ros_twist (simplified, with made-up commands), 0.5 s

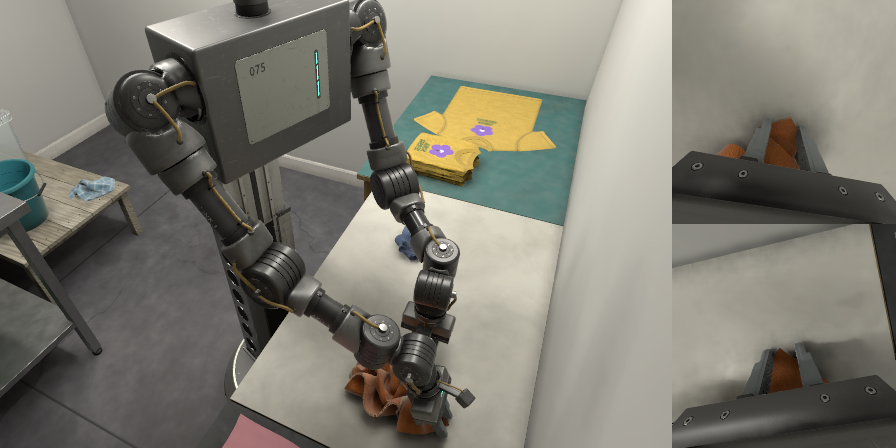R 635 -61 817, 35 15 -93, 39 -92 0, 31. L 489 56 815, 0 0 -100, 94 35 0, 34. Base. Camera 820 -504 1772, -56 50 -67, 69 72 -3

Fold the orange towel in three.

right_twist: {linear: {x: -0.003, y: 0.005, z: -0.008}, angular: {x: 0.00, y: 0.00, z: 0.00}}
right_gripper: {position: 0.011}
left_twist: {linear: {x: 0.003, y: 0.001, z: -0.007}, angular: {x: 0.01, y: -0.01, z: 0.00}}
left_gripper: {position: 0.015}
cmd_vel: {linear: {x: 0.000, y: 0.000}, angular: {z: 0.000}}
